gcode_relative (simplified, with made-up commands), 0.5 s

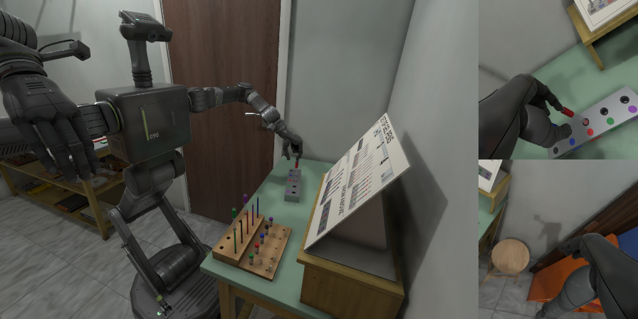R 369 -362 437, 0 0 -100, 100 0 0, 96, tips 15 -12 123, 21 106 124, 4 106 125, -13 107 122, -28 104 102. L 418 429 159, 6 2 -100, -93 -36 -6, 13, tips 15 -27 125, 15 -66 125, 7 -44 74, -10 -40 66, -21 -40 59. Base. Camera 797 -464 589, -56 72 -42, 79 61 -2

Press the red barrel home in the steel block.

T1 G91 G1 X-1.1 Y-1.4 Z0.0
T2 G91 G1 X-2.1 Y0.0 Z-21.2 A0.0 B0.0 C0.0 S13.2
